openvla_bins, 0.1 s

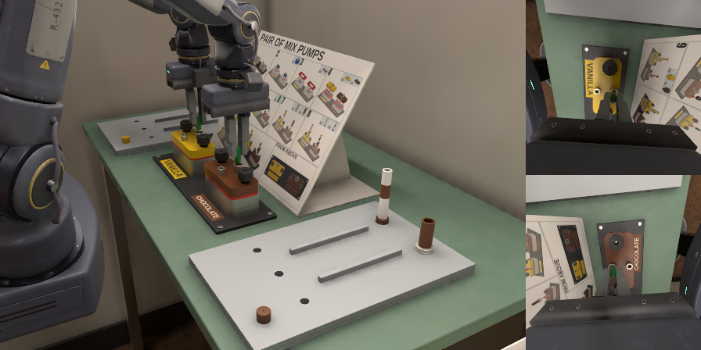R -47 -49 914, 0 91 42, -88 20 -42, 10. L -140 -124 1075, 1 91 42, 89 -20 42, 10. Base. Camera 439, -1 -91 -42

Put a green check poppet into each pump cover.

128 129 128 130 129 126 1 128 130 129 128 129 127 1 128 128 128
